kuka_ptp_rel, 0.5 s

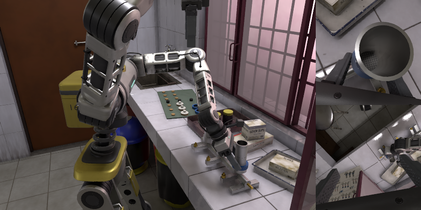R joints 160 31 -110 83 -33 115 -125, 303 -157 1396, 0 0 -100, 0 100 0, 110. L joints 96 6 -123 95 -128 53 96, 495 -36 914, 54 -15 -83, -26 -96 0, 58. Torso joints 466. Base. Camera 267 -850 1506, -7 91 -40, 100 6 -4

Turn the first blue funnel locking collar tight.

R: PTP_REL {A1 0.02, A2 -0.09, A3 0.02, A4 -0.10, A5 0.03, A6 0.05, A7 0.02}
L: PTP_REL {A1 -1.48, A2 -5.14, A3 1.93, A4 -4.20, A5 3.74, A6 10.50, A7 11.30}
L: GRIP(73.0)
